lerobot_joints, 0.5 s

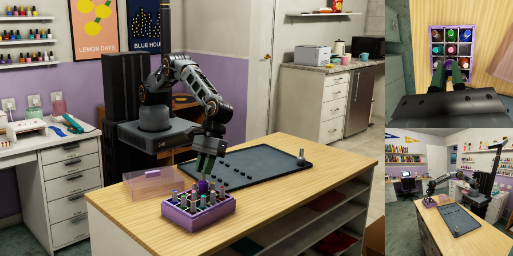R joints 15 54 60 -26 57 -104, 653 -233 145, 9 -41 -91, -98 -21 0, 15. Torso joints 577. Base. Camera 1461 -971 622, -72 62 -30, 65 76 0
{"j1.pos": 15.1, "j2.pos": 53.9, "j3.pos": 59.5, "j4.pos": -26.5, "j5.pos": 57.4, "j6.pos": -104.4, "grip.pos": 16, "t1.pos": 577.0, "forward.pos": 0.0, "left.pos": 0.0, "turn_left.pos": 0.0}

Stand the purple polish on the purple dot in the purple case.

{"j1.pos": 15.1, "j2.pos": 57.9, "j3.pos": 60.8, "j4.pos": -28.1, "j5.pos": 52.8, "j6.pos": -101.6, "grip.pos": 0, "t1.pos": 577.0, "forward.pos": 0.1, "left.pos": 0.0, "turn_left.pos": 0.0}
